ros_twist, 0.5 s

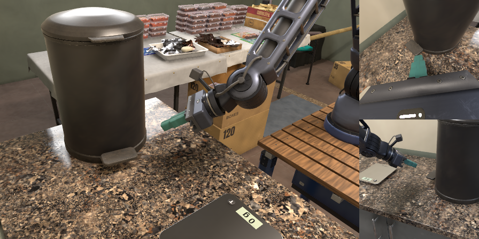R 320 689 135, 58 61 -55, 74 -68 3, 0. Camera -191 1058 537, 67 -54 -52, -61 -79 4

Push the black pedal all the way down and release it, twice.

twist: {linear: {x: -0.006, y: 0.025, z: -0.016}, angular: {x: 0.01, y: 0.03, z: 0.05}}
gripper: {position: 0.000}
